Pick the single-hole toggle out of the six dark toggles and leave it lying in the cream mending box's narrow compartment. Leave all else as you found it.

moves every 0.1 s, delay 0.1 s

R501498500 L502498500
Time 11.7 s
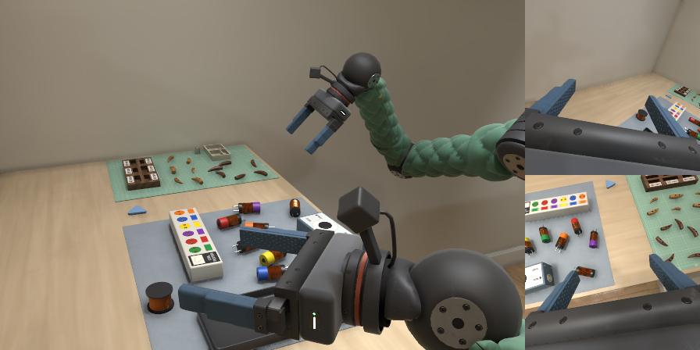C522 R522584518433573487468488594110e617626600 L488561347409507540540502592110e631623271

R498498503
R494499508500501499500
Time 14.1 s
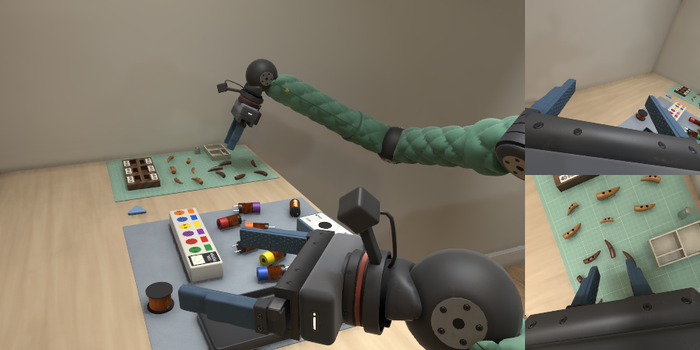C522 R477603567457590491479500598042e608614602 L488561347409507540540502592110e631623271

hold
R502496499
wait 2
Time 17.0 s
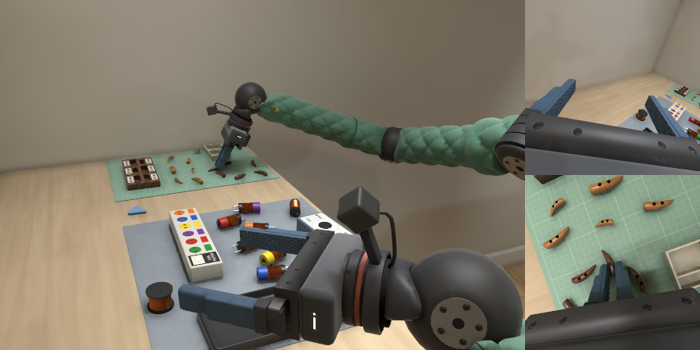C522 R469619566457590491479500598011e607613602 L488561347409507540540502592110e631623271

R501481501500506499500
R502481502501511498500
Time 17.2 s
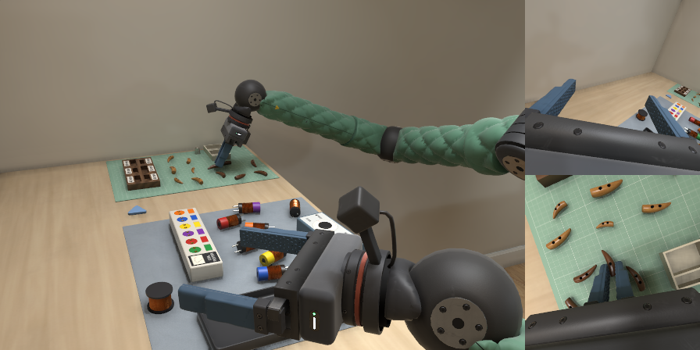C522 R469616566457590491481500598011e606612602 L488561347409507540540502592110e631623271

R502483504501515498500
R502485505500518497500
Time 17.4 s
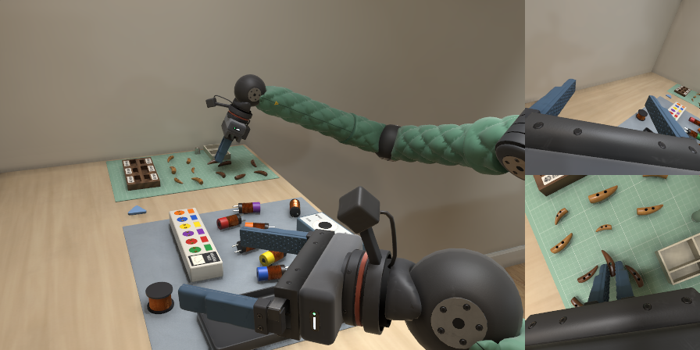C522 R469612567458590496490500599011e604610602 L488561347409507540540502592110e631623271

R502487506500518497500
R502487508500518497500
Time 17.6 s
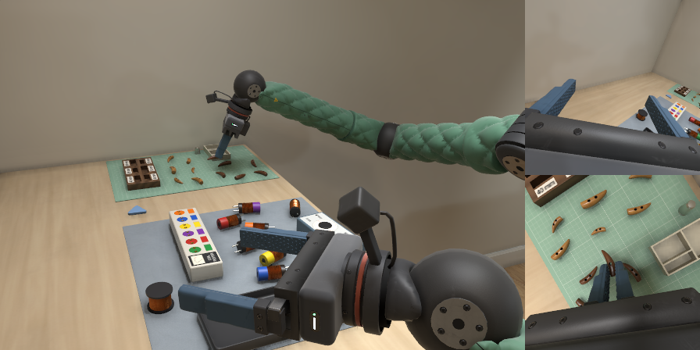C522 R470610568459591501503500600011e602608602 L488561347409507540540502592110e631623271

R503488510500518497500
R503490511500518497500
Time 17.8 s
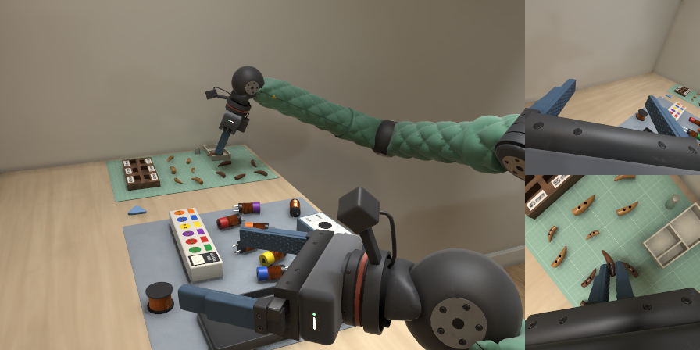C522 R470607570462592506516500599011e601607602 L488561347409507540540502592110e631623271

R503492512499519496500e490485500
R503494513499518496500
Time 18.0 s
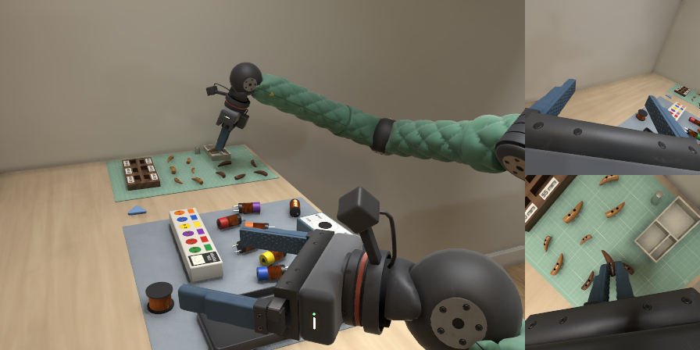C522 R470606572465593511529500596011e599605602 L488561347409507540540502592110e631623271

R503495514499518497500
R502496514499518498500
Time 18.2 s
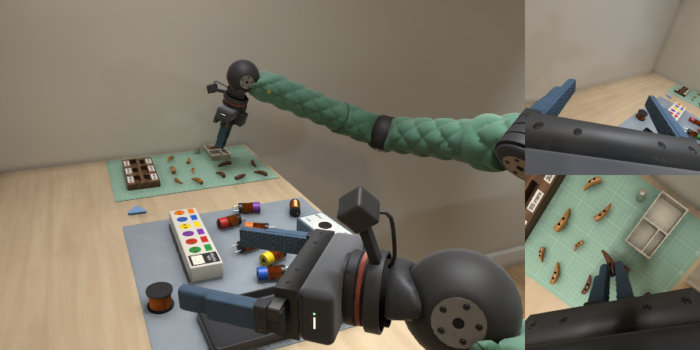C522 R470605575469594514541500591011e598603602 L488561347409507540540502592110e631623271

R503497514499518497500
R503498513499518497500
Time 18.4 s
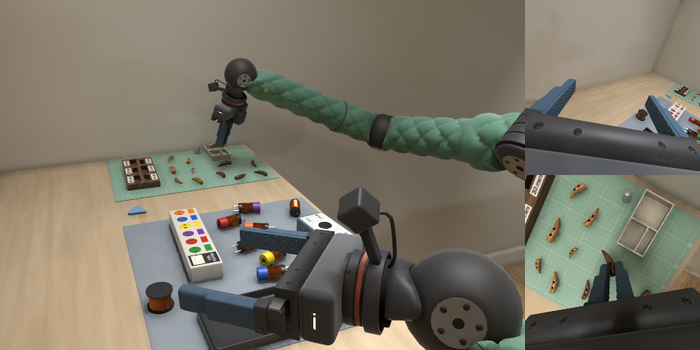C522 R471605578473595517553500585011e597602602 L488561347409507540540502592110e631623271

R503499513498518498500
R503500513498519498500
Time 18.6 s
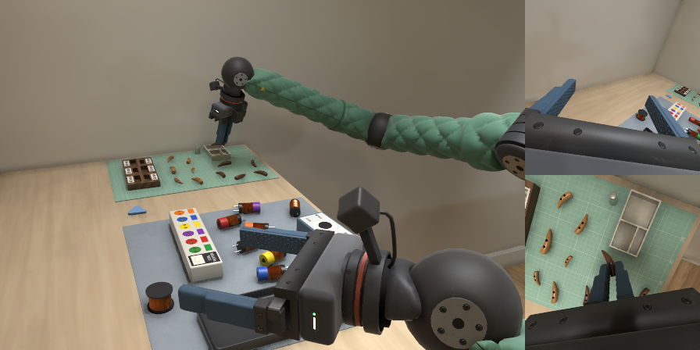C522 R471605581477596519563500577011e596601601 L488561347409507540540502592110e631623271

R503501513498518498500
R503501512498518498500
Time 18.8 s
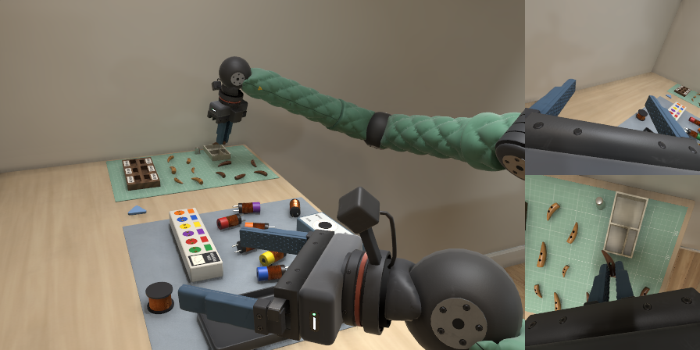C522 R471606584482596520573500568011e595601601 L488561347409507540540502592110e631623271

R503501512498518498500
R503501512498518498500e493491499
